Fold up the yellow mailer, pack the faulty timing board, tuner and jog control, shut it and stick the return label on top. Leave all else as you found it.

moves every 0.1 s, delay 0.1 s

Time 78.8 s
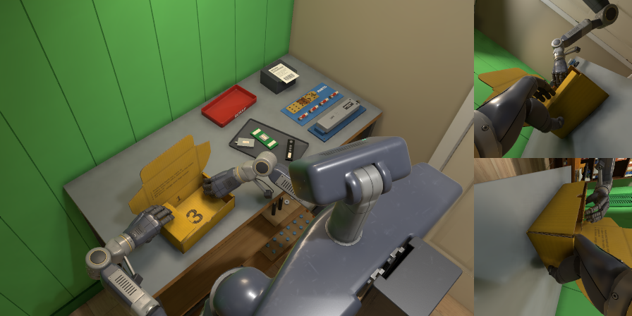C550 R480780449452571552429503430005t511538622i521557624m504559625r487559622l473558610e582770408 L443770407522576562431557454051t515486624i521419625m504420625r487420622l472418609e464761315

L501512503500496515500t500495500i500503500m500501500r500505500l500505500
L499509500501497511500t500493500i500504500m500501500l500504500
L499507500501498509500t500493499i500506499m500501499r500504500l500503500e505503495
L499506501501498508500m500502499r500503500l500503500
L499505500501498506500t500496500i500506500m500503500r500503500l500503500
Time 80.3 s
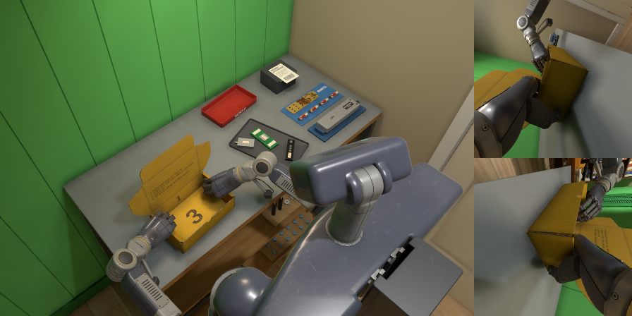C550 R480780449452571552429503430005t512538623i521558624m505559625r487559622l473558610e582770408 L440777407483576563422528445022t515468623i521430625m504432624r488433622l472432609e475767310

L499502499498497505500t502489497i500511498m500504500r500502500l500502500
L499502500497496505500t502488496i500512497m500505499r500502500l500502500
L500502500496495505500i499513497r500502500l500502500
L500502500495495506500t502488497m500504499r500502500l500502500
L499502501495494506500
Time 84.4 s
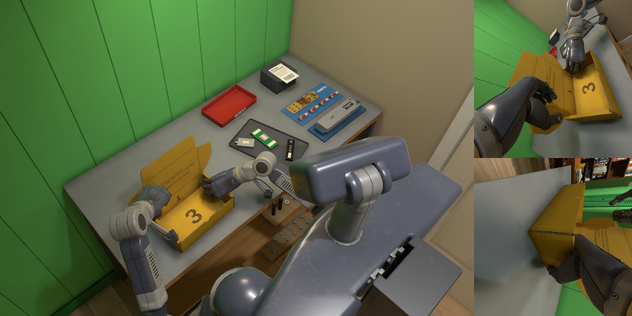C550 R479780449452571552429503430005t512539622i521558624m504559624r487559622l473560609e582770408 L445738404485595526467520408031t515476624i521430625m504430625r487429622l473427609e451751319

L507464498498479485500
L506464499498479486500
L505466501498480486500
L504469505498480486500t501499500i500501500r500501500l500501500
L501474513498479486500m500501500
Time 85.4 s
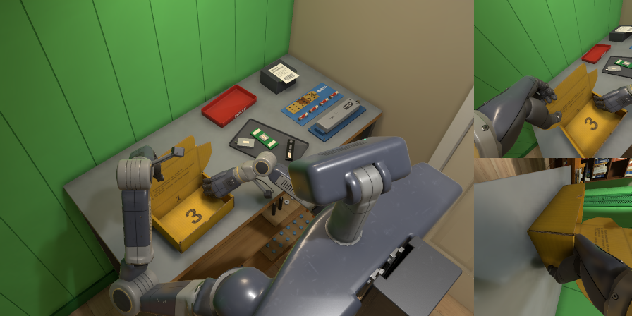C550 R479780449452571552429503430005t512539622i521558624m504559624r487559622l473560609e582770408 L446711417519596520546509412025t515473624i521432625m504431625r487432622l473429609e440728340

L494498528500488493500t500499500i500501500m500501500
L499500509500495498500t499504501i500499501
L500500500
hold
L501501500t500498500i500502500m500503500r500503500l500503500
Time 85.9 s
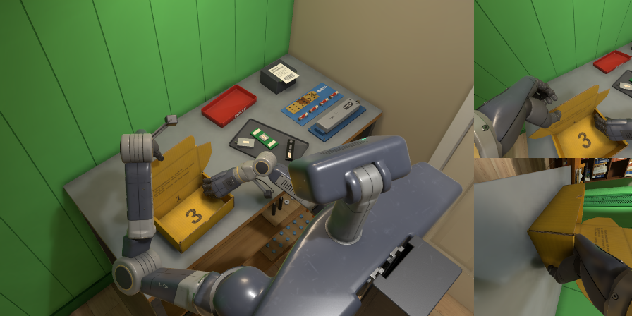C550 R479780449452571552429503430005t512539622i521558624m504559624r487559622l473560609e582770408 L444710430526594523563501422024t515473624i521433626m504433625r487432622l473430609e441723348

L502509502t500495499i500504499m500501500
L504517505500501500500t500496500i500505500m500502501r500503500l500503500
L505521507500502500500t500496500i500506500m500504500r500505500l500505500
L504520507t500497500i500505500m500505500r500505500l500506500
L503512504t500496500i500506500m500506500r500506500l500506500
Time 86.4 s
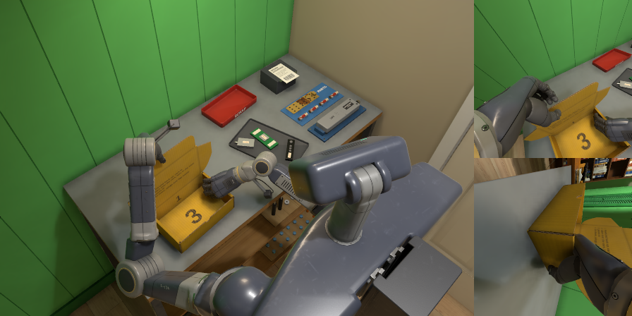C550 R479780449452571552429503430005t512539622i521558624m504559624r487559622l473560609e582770408 L445717432526594522561501421014t515468624i521440626m504437625r487438622l473436610e443728347

Lt500496500i500506500m500505500r500506500l500506500
Lt500496500i500506500m500505500r500506500l500506500
Lt500496500i500506500m500505500r500506500l500506500
Lt500496500m500505500r500505500l500505500
Lt500499500m500501500r500505500l500504500
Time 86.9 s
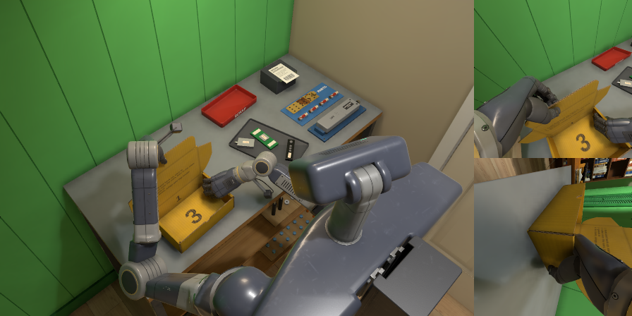C550 R479780449452571552429503430005t512539622i521558624m504559624r487559622l473560609e582770408 L446719433526594522561502421002t515463625i521447626m504445626r487447622l472445610e444729347

Lt501491497i500507497m500501499r500504500l500504500
Lt502483493i499511495m500503498
L501501499501500501500t502477490i499513494m500504497
L501501499505500505500t502479491i499514494r501504498
L500501500509500510500i499516494m501504499r501505498l500501499
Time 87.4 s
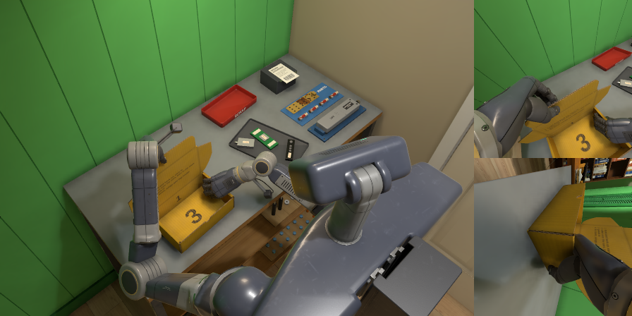C550 R479780449452571552429503430005t512539622i521558624m504559624r487559622l473560609e582770408 L446719433526594523561502421000t516460624i521447626m504448624r487451622l472450610e444730347

L498503503512501513500
L495506506514501515500i496516493l500501500
L495511506515500516500t498479491i494517493m500502499e511529479
L496515506515500517500
L497521506516501518500
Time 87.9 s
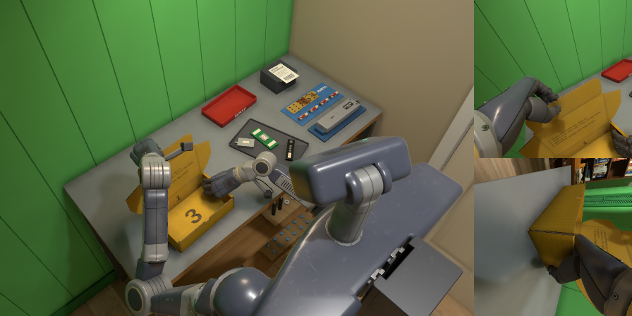C550 R480780449452571552429503430005t512539622i521558624m504559624r487559622l473560609e582770408 L442720435501588547556539427000t520460624i529447627m505450624r487454621l472451609e448744336

L499525506517501519500t497479491i490514494m500502498
L501526504515500517500
L501523503513500515500
L500522502512500513500t499483493i498518493m500506498r502507497l501501499
L500521502512500513500
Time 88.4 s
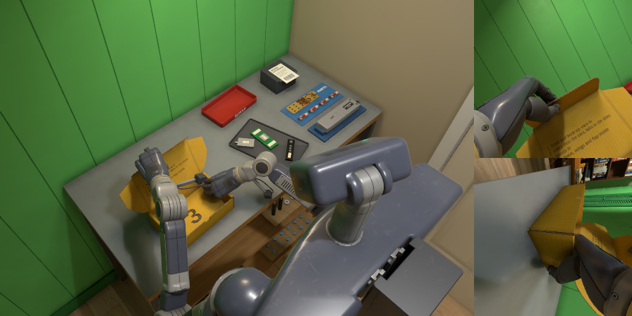C550 R480780449452571552429503430005t512539622i521558624m504559624r487559622l473560609e582770408 L440727438476566571537574444000t518457623i520445627m504447625r487450623l472451610e466762324

L501523502513500514500
L502521501512500513500t500487495i498513496m501504498r501505498l499500500
L506507497502500502500t500495498i499504499m500501499r500501499l499500500
L510490493492500490500t500499499i499499500m500499500r500499500l500499500
R499501500496497500500 L511484492488500487500t500500499i500495501m500498500r500498500l500497500e469486506
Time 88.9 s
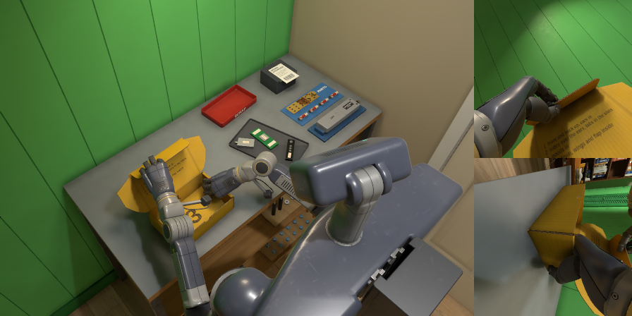C550 R479780449452571552429503430005t512539622i521558624m504559624r487559622l473560609e582770408 L441731437467551579525586455000t518460624i523445627m504447625r487449623l472452609e476768319

R497499501493494501500t503513495i499494498m500497498 L510486493489500488500t500498499i500499500m500499500r500501500l500499500
R496498501492493502500t501504499i500498500m500499500r500499500 L508489494491500490500t500499500i500495501m500499500r500499500l500498500
R496496501492494502500t499499500i500501500m500501500r500501500l500501500 L508490494492501492500t500503500i500493501m500496500r500497500l500496500
R498495500495496501500t499498500i500502500m500503500r500503500l500503500 L508489491494500494500t499512500i500485498m500490499r500485499l500485501
R499495499497498499500t499498500i500503500m500504500r500504500l500504500 L507486488496500496500t498506500i500493498m500496500r501491498l500492500
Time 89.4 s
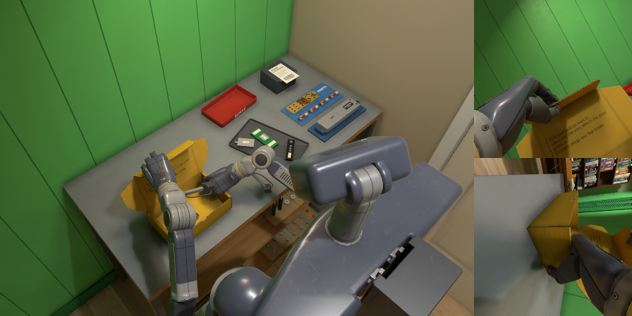C550 R478780449447575540434494425007t512537623i521559625m504559624r487559622l473560609e581768413 L445726433478568569539572442003t518461624i522443627m504444625r486446623l472448609e465762323

R500495499498499499500t500497500i500504500m500505500r500505500l500505500 L506483484498500498500t498511501i499490499m500492501r501487499l501487500
R501492499498500498500t501495500i500504500r500507500l500507500 L505481479498501499500t498504501i499498499m500496501r501496499l501493500
R503475499495500495500t502490501i500508501m500507501r500509499l500510500 L501484468495503500500t499506500i499496499m500493500r500494500l500490500
R506457499492500492500t502493502i500505501m500504501r500505499l500505500 L497489457491506502500l500494500
R512452503490502490500t502491501i500507500m500506500r500506500l500506500 L493495451489508503500i500498500
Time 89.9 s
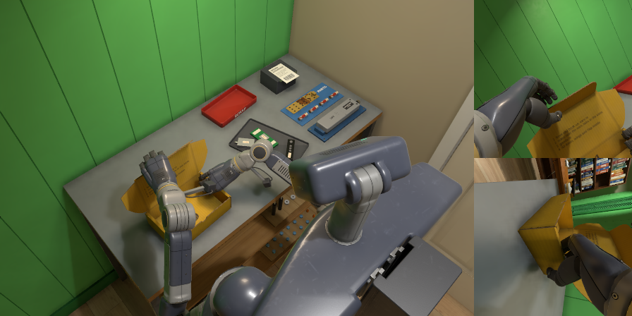C550 R478771449451581533435491424024t513528623i521567625m504567625r487569622l473571609e577763423 L447717420482575564539565435027t516474624i521431625m504432625r487431622l472430609e457756320

R520457509489504489500i500504500m500504500r500503500 L492500449487509503500e487487465
R529466517489506489500t501496500 L492505448486510502500
R535474524488508489500 L493511449486511501500
R538479527488508490500 L494519453487511501500
R538480529489508490500t500498500i500502500m500502500r500501500l500501500 L494526456488511500500
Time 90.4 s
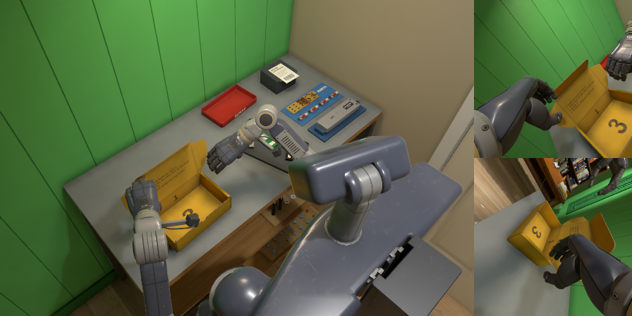C550 R493752456471594518426490433035t515522624i521572625m504572625r487573622l473575609e576753437 L443721392488587547523549416030t515476624i521430626m504431625r487429622l472428609e456753302

R536484532491506490500 L495532459489511498500
R533488535493504492500t500497500i500503500m500503500r500503500l500503500e513477522 L496534460489510498500
R530495539496502494500e517476521 L497535461489510498500
R527501543500500496500t500496500i500504500m500504500r500504500l500504500e519475520 L497532464489510498500
R523505545502498498500i500503500e514476516 L498519478493507499500
